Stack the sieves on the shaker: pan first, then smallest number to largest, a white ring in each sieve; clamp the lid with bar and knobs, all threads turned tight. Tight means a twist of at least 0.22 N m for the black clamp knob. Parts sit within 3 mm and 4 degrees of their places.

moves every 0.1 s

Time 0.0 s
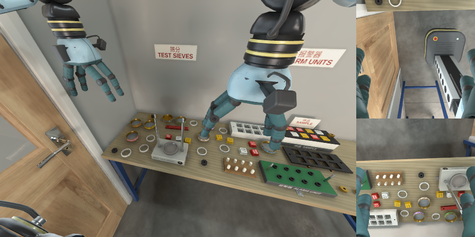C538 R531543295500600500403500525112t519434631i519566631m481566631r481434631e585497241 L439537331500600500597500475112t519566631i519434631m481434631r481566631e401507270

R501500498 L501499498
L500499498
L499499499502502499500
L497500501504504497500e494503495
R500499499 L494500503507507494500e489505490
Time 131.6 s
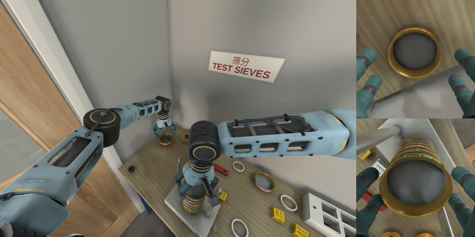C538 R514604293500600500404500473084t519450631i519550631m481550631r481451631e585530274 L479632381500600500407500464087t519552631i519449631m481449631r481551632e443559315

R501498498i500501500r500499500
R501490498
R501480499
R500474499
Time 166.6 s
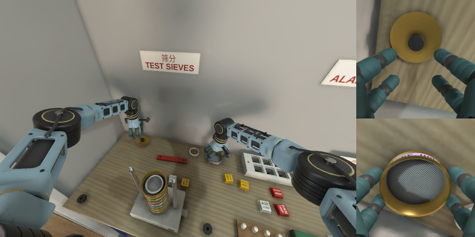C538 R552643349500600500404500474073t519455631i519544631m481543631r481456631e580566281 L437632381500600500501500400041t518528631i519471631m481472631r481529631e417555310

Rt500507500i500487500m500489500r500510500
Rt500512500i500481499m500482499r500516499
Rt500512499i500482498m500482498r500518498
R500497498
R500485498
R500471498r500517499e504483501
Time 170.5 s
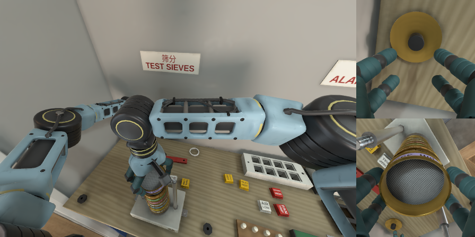C538 R481588293500600500424500435068t519457631i519542631m481542631r481458631e556532281 L437632381500600500501500400041t518528631i519471631m481472631r481529631e418556310

R502508498e501501500
R502510498e501503501
R501508498
R501505499
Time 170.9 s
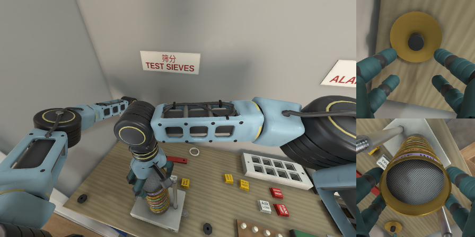C538 R481591293500600500424500435068t519457631i519542631m481542631r481458631e557532281 L437632381500600500501500400041t518528631i519471631m481472631r481529631e418556310

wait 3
Rt500508500i500487499m500487499r500512500
Rt500503500i500495500m500495500r500504500
Rt500499500i500501500m500501500r500499500
Rt500497500i500503500m500503500r500497500
Rt500495500i500505500m500505500r500495500
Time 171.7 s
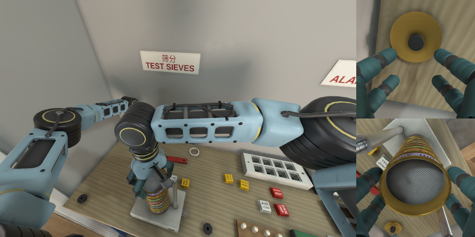C538 R481592293500600500424500435072t519455631i519544631m481544631r481456631e557533281 L437632381500600500501500400041t518528631i519471631m481472631r481529631e418556310

Rt500493500i500508500m500508500r500492500
Rr500494500
Rt500498500i500504500m500504500r500497500
R501498499
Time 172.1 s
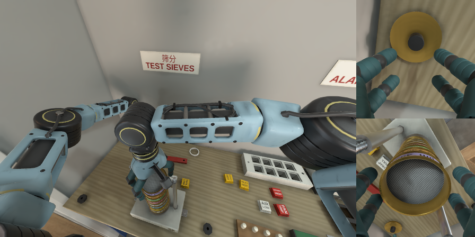C538 R481592293500600500424500435085t519449631i519550631m481550631r481449631e557533281 L437632381500600500501500400041t518528631i519471631m481472631r481529631e418556310

R501490499
R501480498
R500474498
R500474498
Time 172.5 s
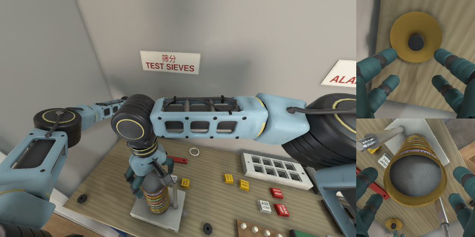C538 R481586293500600500424500435085t519449631i519550631m481550631r481449631e557531280 L437632381500600500501500400041t518528631i519471631m481472631r481529631e418556310

R501482499
R501491499
hold
hold
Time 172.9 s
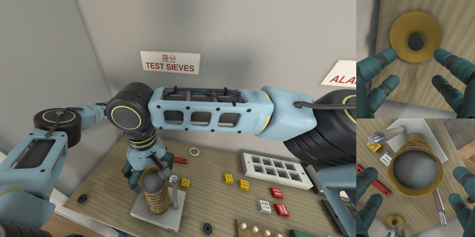C538 R481582293500600500424500435085t519449631i519550631m481550631r481449631e557529280 L437632381500600500501500400041t518528631i519471631m481472631r481529631e418556310

hold
R502486500t500512500i500489500m500489500r500511500
R503473503500501500500e499489495
R507465510499506500500t500512500i500489500m500489500r500511500e499487494
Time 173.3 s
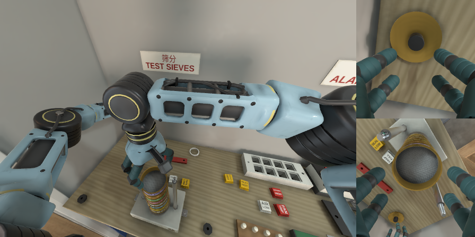C538 R482576294500600500423500436067t519460631i519542631m481542631r481457631e557528279 L437632381500600500501500400041t518528631i519471631m481472631r481529631e418556310

R511468517498511499500t500512500i500489500m500489500r500511500e499489495
R515478523497516498500t500512500i500489500m500489500r500511500e499495497
R518489528496520497500t500512500i500488500m500488500r500512500e498500500
R518498529495522497500t500512500i500488500m500488500r500512500e498503501
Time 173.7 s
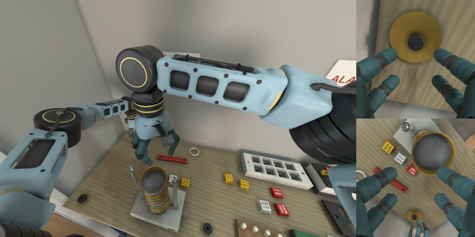C538 R487569303502600495412499453041t519473631i519530632m481530632r481470632e556525278 L437632381500600500501500400041t518528631i519471631m481472631r481529631e418556310

R518503528495522498500t500512500i500487500m500487500r500513500
R517506526496522498500t500512500i500487500m500487500r500513500
R516508525496522498500t500506500i500488500m500488500r500513500
R515510524496523498500t500505500i500494500m500494500r500507500
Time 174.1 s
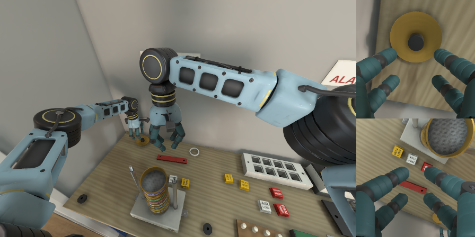C538 R492571313502599488402499479015t519485631i519516632m481516632r481484632e556527279 L437632381500600500501500400041t518528631i519471631m481472631r481529631e418556310

R515512523495523499500t500502499i500497499m500497499r500503499
R514514522495522499500t500506498i500493497m500493497r500507497
R514515521496522500500t500501500i500498500m500497500r500502500
R514516519496522500500i500499500r500501500
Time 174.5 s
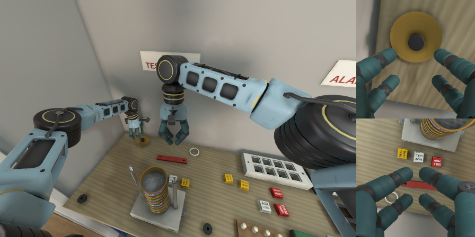C538 R497576321498598482400500507007t519489630i519512630m481511630r481489630e555532281 L437632381500600500501500400041t518528631i519471631m481472631r481529631e418556310

R513516518496522501500m500501501
R512517517495522501500e498512503
R512518517495523501500
R511518516496523502500
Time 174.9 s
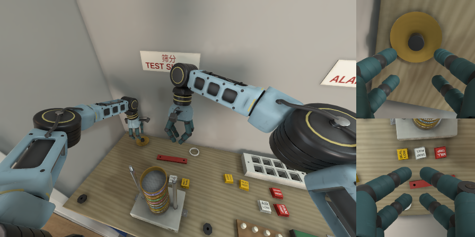C538 R501583328491597476406500535008t519488631i519513631m481512631r481488631e555536282 L437632381500600500501500400041t518528631i519471631m481472631r481529631e418556310

R511519515496522502500
R512519515496522502500
R512520514496522503500
R511519514496522503500
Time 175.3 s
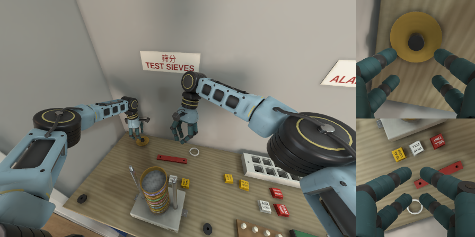C538 R505590334481595475419500559008t519488631i519513631m481512631r481488631e557542284 L437632381500600500501500400041t518528631i519471631m481472631r481529631e417556310

R511519514497522503500
R511519514497522503500
R511520514497523504500
R511519514497523505500e510511501
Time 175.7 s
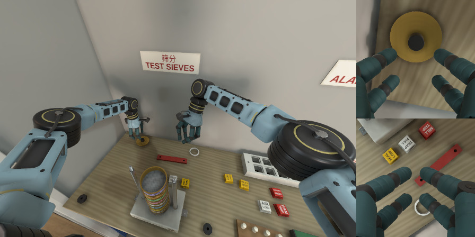C538 R508597340471593477439500579009t519488631i519513631m481512631r481488631e560547285 L437632381500600500501500400041t518528631i519471631m481472631r481529631e417556310

R511519514498522505500
R512519514498522504500
R512520514498522505500
R512520514499523505500
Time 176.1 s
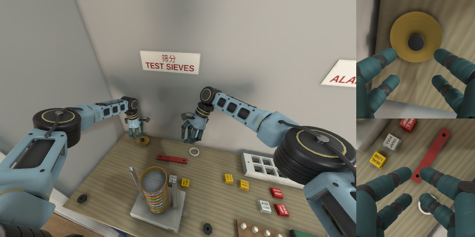C538 R511604346460590484463500593009t519488631i519513631m481512631r481488631e565551285 L437632381500600500501500400041t518528631i519471631m481472631r481529631e417556310

R511520514499523505500
R511520514499522505500
R512521515499522505500
R512521515500522505500
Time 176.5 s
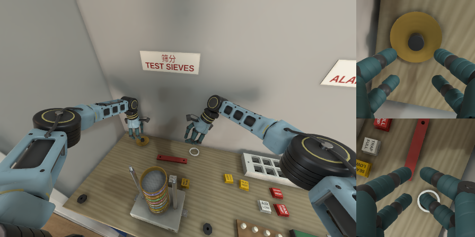C538 R515612352451587495490501600009t519488631i519513631m481512631r481488631e571556284 L437632381500600500501500400041t518528631i519471631m481472631r481529631e417556310

R512521515501523505500
R512522515501523506500e514512497
R511523515501523506500e512511496
R510526513502522505500
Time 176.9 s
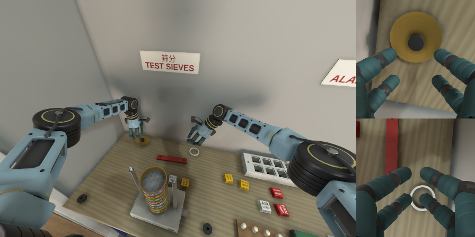C538 R519620359446584510519501598009t519488631i519513631m481512631r481488631e576560283 L437632381500600500501500400041t518528631i519471631m481472631r481529631e417555310

R509528511502522505500
R507528508502520505500
R505527504502518504500
R503523501502515503500
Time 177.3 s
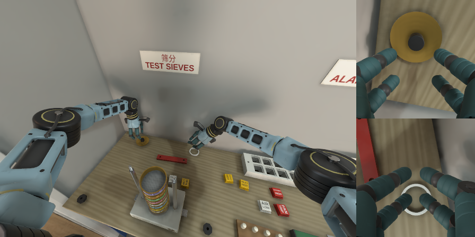C538 R521630362446580525542500591009t519488631i519513631m481512631r481488631e581564281 L437632381500600500501500400041t518528631i519471631m481472631r481529631e417555310

R502519499502512502500
R501512498
R501505498501503501500
hold
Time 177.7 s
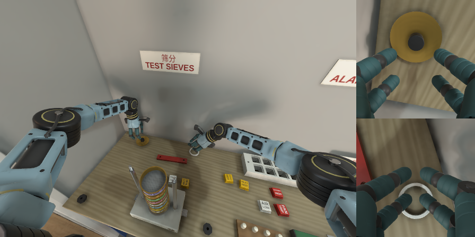C538 R521634362447579530549500587009t519488631i519513631m481512631r481488631e583566280 L437632381500600500501500400041t518528631i519471631m481472631r481529631e417555310

hold
R500499499
hold
hold
R501507498
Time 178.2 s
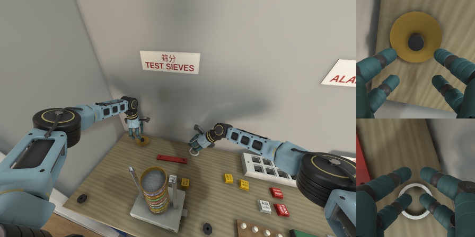C538 R521634362447579530549500587009t519488631i519513631m481512631r481488631e583566280 L437632381500600500501500400041t518528631i519471631m481472631r481529631e417555310

R501514498
R501518498
R501516498
R500513498
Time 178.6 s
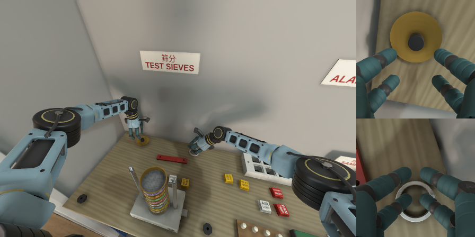C538 R521640362447579530549500587009t519488631i519513631m481512631r481488631e581570280 L437632381500600500501500400041t518528631i519471631m481472631r481529631e417555310

R500511498
hold
R501503498
hold
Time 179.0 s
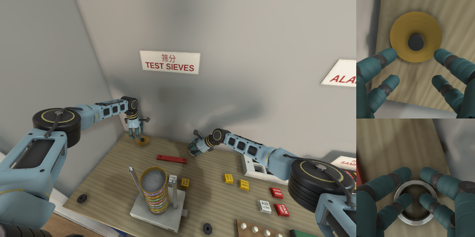C538 R521643362447579530549500587009t519488631i519513631m481512631r481488631e580572280 L437632381500600500501500400041t518528631i519471631m481472631r481529631e417555310

hold
Rt500494500i500506500m500506500r500494500
Rt500490500i500509500m500512500r500491500
Rm500513500r500491500
Rt500495500m500512500r500492500
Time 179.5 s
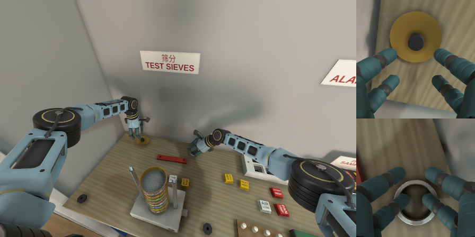C538 R521643362447579530549500587024t519480631i519519631m481517630r481484630e580572280 L437632381500600500501500400041t518528631i519471631m481472631r481529631e417555310

Rm500511501r500491501
Rm500511501r500490502
R501498499m500511502r500489503
R501487499m500511502r500488503e502490501
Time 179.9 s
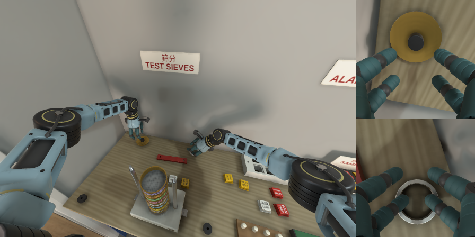C538 R521643362447579530549500587027t519478631i519521631m481520629r481484629e580572280 L437632381500600500501500400041t518528631i519471631m481472631r481529631e417556310

R500473499m500511502r500487503e505482503
R499458497500494500500m500512503r500486503e507477501
R498450494500488500500r500485503e504479503
R495448489500482500500m500513503r500484503
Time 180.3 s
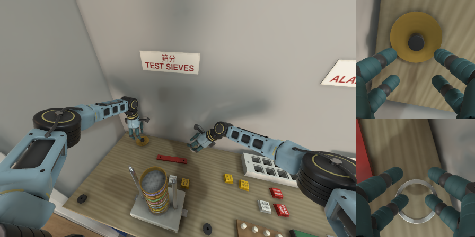C538 R521631362445579527544500590027t519478631i519522631m481519630r481483630e583565280 L437632381500600500501500400041t518528631i519471631m481472631r481529631e417556310

R492452485500480501500r500483503
R493468487500485501500m500514503r500483503
R497484492m500515503r500482503
Rm500516503r500481503
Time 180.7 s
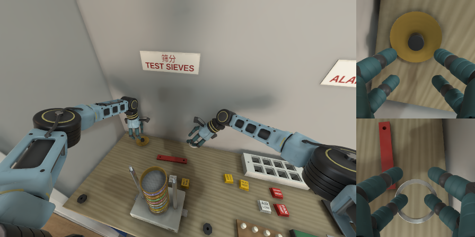C538 R519618358441579517527500596027t519478631i519522631m481519630r481482630e584560280 L437632381500600500501500400041t518528631i519471631m481472631r481529631e417556310

Rm500517503r500480503
hold
R500497497500499500500m500519504r500479503
R496490491500495500500
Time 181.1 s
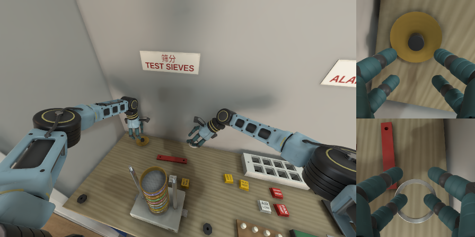C538 R518618357441579516526500597027t519478631i519522631m481518630r481482631e584560280 L437632381500600500501500400041t518528631i519471631m481472631r481529631e417556310

R492480484500490500500m500520503r500478502
R488472477500485500500m500521503r500477502
R486467472500481500500m500522503
R484465471500478500500m500523502r500476502e495485502 Le502502501
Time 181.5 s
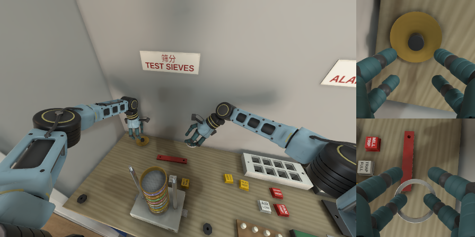C538 R514608349439579505507500600027t519478631i519522631m481518631r481481631e585557280 L437632381500600500501500400041t518528631i519471631m481472631r481529631e417556310

R484465471500477500500m500524502
R484465471500476500500m500525502r500475502
R484466471499476500500m500526502
R485467472499476500500r500474502
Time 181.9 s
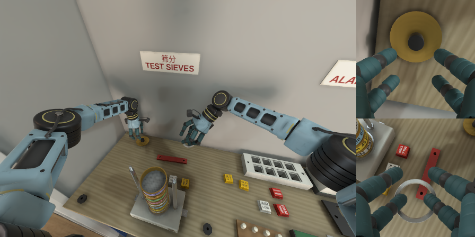C538 R508596339440579487479500598027t519478631i519522631m481518631r481481631e583552281 L437633381500600500501500400041t518528631i519471631m481472631r481529631e417556310

R485467473499476500500m500527502r500473502
R485468474500476501500m500528502
R485469473500477500500m500529502r500472501
R484470473500477500500m500530501r500471501e476487504
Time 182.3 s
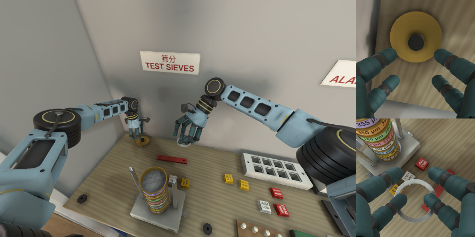C538 R503585330446579471452500587027t519478631i519522631m481518631r481481630e576548282 L437632381500600500501500400041t518528631i519471631m481472631r481529631e417556310

R484470472499477500500e473486504
R484472471499476500500m500531501r500470501e473488502
R482474469499476500500m500532501r500469501e473490501
R481477466500476500500m500532501e474490501
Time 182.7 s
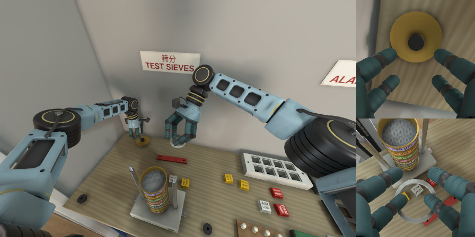C538 R496575319457579456428500570027t519478631i519522631m481518630r481482630e568543283 L437632381500600500501500400041t518528631i519471631m481472631r481529631e417556310

R480479464500477500500m500533501r500468502e475490500
R479483461500477500500m500534501r500467502e476492500 Le504498502
R477486459499477500500r500466502e475494499
R476492456499477500500m500535501r500465501e475497500
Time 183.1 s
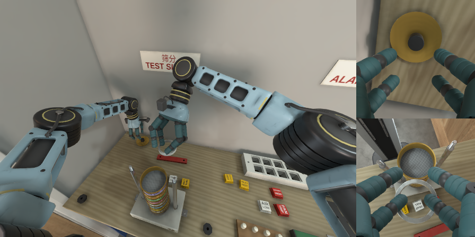C538 R489569306472579446411500546027t519478631i519522631m481518630r481482630e560539283 L437632381500600500501500400041t518528631i519471631m481472631r481529631e418555310

R475499455499478500500m500536501r500464501e476501500
R477512458500482501500e484505501
R481524465500487501500m500537501r500463501
R489533477m500538501r500462501
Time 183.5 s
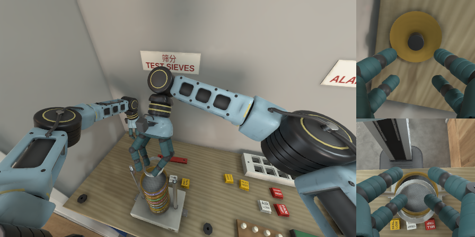C538 R481574292484579441404500526027t519478631i519522631m481518630r481482630e555540283 L437632381500600500501500400041t518528631i519471631m481472631r481529631e418555310

R495535487m500539501r500461501
R499533495
R500527497m500540500r500460501
R501517498m500541500r500459500
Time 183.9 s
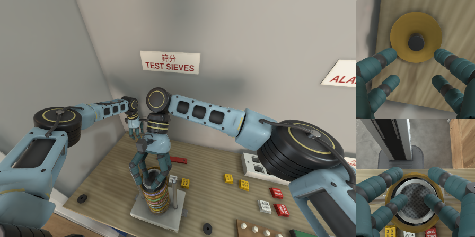C538 R480585290484579440403500526027t519478631i519522631m481518630r481482630e555546284 L437632381500600500501500400041t518528631i519471631m481472631r481529631e418555310

Rm500542500
Rr500458500
Rm500543499r500457500
Rm500544499
L501500499
R502500500m500545499r500456499 L501509498
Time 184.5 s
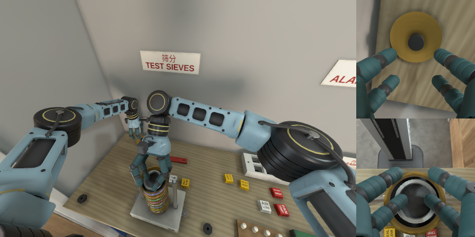C538 R480586290484579441403500526027t519478631i519522631m481518630r481482630e556547285 L437632381500600500501500400041t518528631i519471631m481472631r481529631e418555310

R502502500 L501517498
R502504500r500455499 L501522498
R501506499m500546498 L501521499
R501506499r500454498e499500500 L501518498
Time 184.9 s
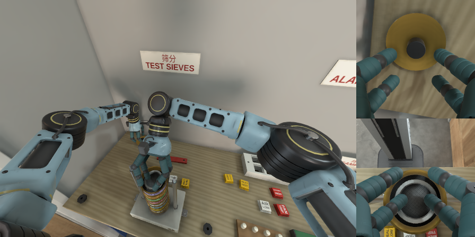C538 R480588290484579441403500526027t519478631i519522631m481518630r481482630e556548285 L437639381500600500501500400041t518528631i519471631m481472631r481529631e420559311

R501505498m500547498 L500514498
Rr500453498
R501501498 L501503498
Rr500452497
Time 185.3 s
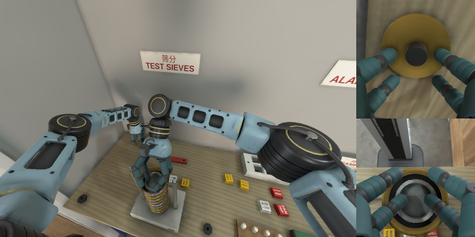C538 R480589290484579441403500526027t519478631i519522631m481518630r481482630e556548285 L437644381500600500501500400041t518528631i519471631m481472631r481529631e421561311

L501499498
hold
hold
hold
L501498498
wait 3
Rt500505500i500496500m500509503r500491503 Lt500488500i500512500m500512500r500488500
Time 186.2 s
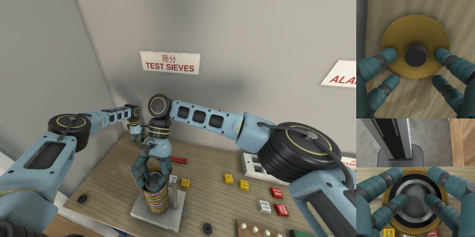C538 R480589290484579441403500526027t519478631i519522631m481518630r481482630e556548285 L437643381500600500501500400040t518528631i519471631m481472631r481529631e421561311

Rm500501502r500500502
Rt500505500i500496500m500498501r500502501 Lt500488500i500513500m500512500r500488500
Rt500504500i500496500m500496500r500503500 Li500506500m500505500r500494500
Rt500502499i500498499m500497499 Lt500498499i500503499m500501499r500499499
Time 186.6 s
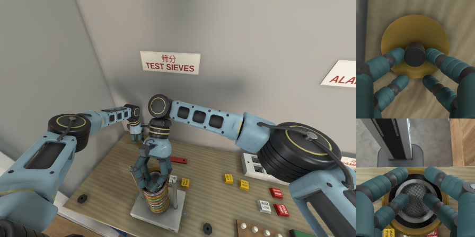C538 R480589290484579441403500526016t519484631i519517631m481516631r481484631e556548285 L437643381500600500501500400020t518517632i519481632m481484631r481516631e421561311

Rt500505498i500492498m500492497r500508497 Lt500494498i500509497m500505498r500494498
Rt500509497i500487495m500487495r500514495 Lt500490496i500515494m500511495r500489495
Rt500501500i500499500m500499500r500501500 Lt500488495i500519492m500515494r500485494
Rt500502500i500496499m500496499r500504499 Lm500511495r500489495
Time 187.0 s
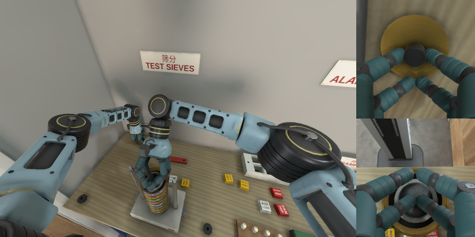C538 R480589290484579441403500526004t519490629i519510628m481509629r481492629e556548285 L437643381500600500501500400018t518516631i519482631m481494627r481507627e421561311

Rt500495502i500506503m500506503r500493503 L501498498t500488496i500519493m500507498
R501493498 L501490498t500488496
R501483498m500505502 L501477498r500495498
R501472498 L500462499500503500500
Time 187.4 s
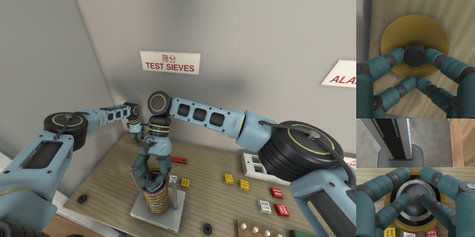C538 R480586290484579441403500526012t519486631i519514631m481513631r481487631e556547284 L437639381500600500501500400018t518516631i519482632m481494627r481507627e420560310

R501464498 L500450498500508500500
R501461498 L501441498500513500500e492475496
R501464498 L501436498500517500500e495472496
R501474499 L501446498500516500500
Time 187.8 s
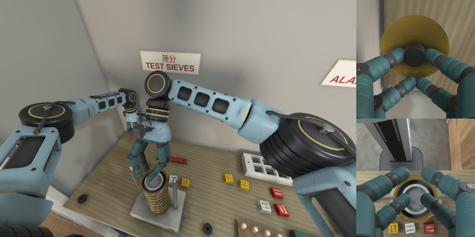C538 R480573290484579441403500526012t519486631i519514631m481514631r481486631e555542284 L437618381500600500484500401018t518516631i519482632m481494627r481507627e416550309

R501486498 L500468498
L501487498
L501497499
hold
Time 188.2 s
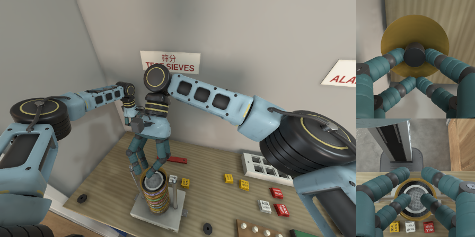C538 R480570290484579441403500526012t519486631i519514631m481514631r481486631e554540283 L437613381500600500479500402018t518516631i519482632m481494627r481507627e415547308

hold
R501499498
hold
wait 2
R512496496503500499500e511493499 L506492488500505500500
